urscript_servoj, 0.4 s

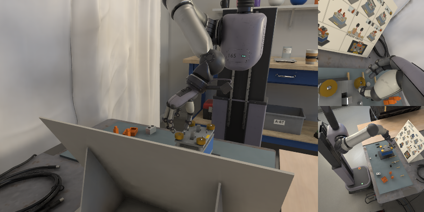R joints 118 10 37 95 83 63 -52, 544 -77 892, 0 0 -100, 70 -71 0, 27, tips 12 20 104, 20 60 105, 5 59 105, -8 34 55. Torso joints 775. Base. Camera 1098 141 1146, -85 -43 -31, -45 89 0
servoj([2.0649, 0.1712, 0.6453, 1.6599, 1.4474, 1.0939, -0.9146])
rq_move(168)
set_thumb([0.012, 0.020, 0.104])
set_index([0.020, 0.060, 0.105])
set_middle([0.005, 0.059, 0.105])
set_ring([-0.008, 0.034, 0.055])
set_torso([0.775])
set_base([0.000, 0.000, 0.0000])

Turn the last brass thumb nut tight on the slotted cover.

servoj([2.1745, 0.3842, 0.4879, 1.8486, 0.9807, 0.4571, -1.4579])
rq_move(169)
set_index([0.020, 0.059, 0.105])
set_base([0.000, 0.000, -0.0002])
